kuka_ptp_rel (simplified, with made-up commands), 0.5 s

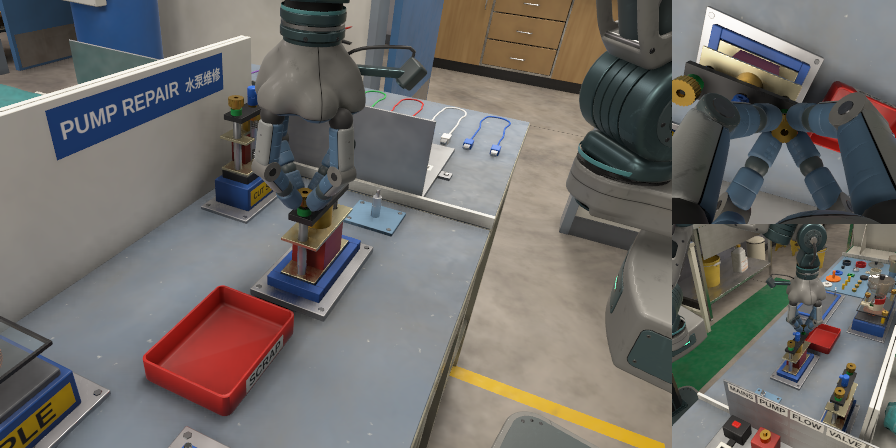R joints -10 -38 18 96 1 66 -33, 487 318 143, 0 -1 -100, 17 99 -1, 14, tips 0 -16 157, 17 0 157, 0 17 157, -16 0 157. Torso joints 537. Camera 186 699 408, 47 -70 -54, -80 -60 7

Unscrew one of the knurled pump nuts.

PTP_REL {A1 5.63, A2 -7.26, A3 2.19, A4 -3.18, A5 -0.16, A6 0.75, A7 -62.64}
GRIP(0.0)
